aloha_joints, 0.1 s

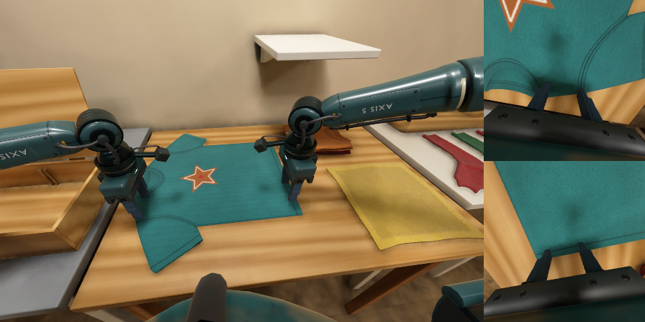R joints 118 40 -126 111 -75 67 -28, 426 -183 812, 0 0 -100, 100 -2 0, 51. L joints 96 49 -98 110 -88 85 -29, 428 196 809, -1 0 -100, -100 1 1, 52. Torso joints 249. Base. Head -8 40. Camera 113 -12 1186, 76 -11 -64, -14 -99 0
[1.670, 0.848, -1.714, 1.926, -1.528, 1.488, -0.512, 0.47, 2.067, 0.701, -2.206, 1.936, -1.306, 1.173, -0.489, 0.47, 0.249, 0.000, 0.000, 0.000, -0.139, 0.700]

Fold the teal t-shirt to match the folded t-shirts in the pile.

[1.667, 0.844, -1.714, 1.913, -1.529, 1.486, -0.522, 0.47, 2.061, 0.692, -2.204, 1.926, -1.305, 1.171, -0.492, 0.47, 0.249, 0.000, 0.000, 0.000, -0.137, 0.702]
